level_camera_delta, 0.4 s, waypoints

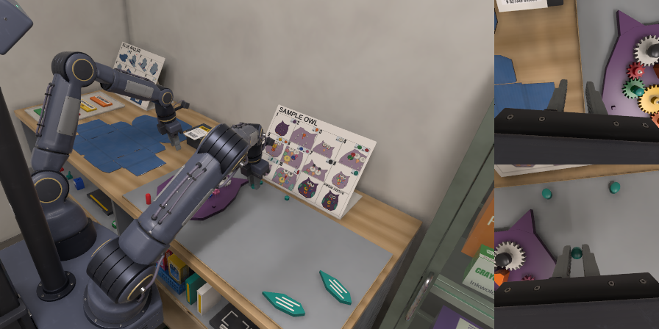R 73 711 962, 14 98 16, 74 0 -67, 17. L -241 687 1165, 17 98 13, 62 0 -79, 29. Base. Camera 799, 4 55 84, 100 -7 0

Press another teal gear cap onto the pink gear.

R395501516500500500483 L500500500 B500500500
